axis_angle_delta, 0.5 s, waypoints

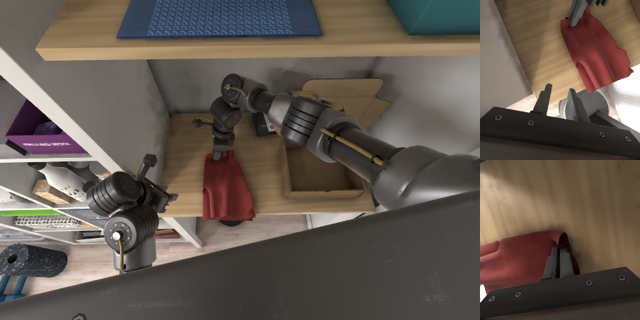R 560 -27 19, -10 23 -97, 97 -19 -14, 4. L 412 135 109, 29 -31 -91, -73 -69 0, 32. Base. Head -13 60. Camera 134 -16 740, 47 -11 -87, -22 -98 0

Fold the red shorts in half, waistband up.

right position: -0.5 0.1 1.3; rotation: 0.03 -1.00 -0.06 14.2; gripper: 0.0
left position: 0.0 0.0 -0.1
base: 0.0 0.0 0.0
head: 0.1 0.0
